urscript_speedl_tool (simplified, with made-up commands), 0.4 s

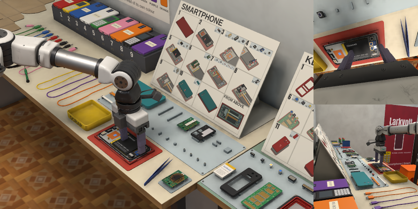R -112 919 1176, 0 100 1, 63 0 -78, 73. Camera 949, -3 56 83, 100 5 0

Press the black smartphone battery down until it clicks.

speedl(in_tool([-0.004, 0.021, 0.028, -0.01, -0.01, 0.00]), a=5)
rq_move(86)
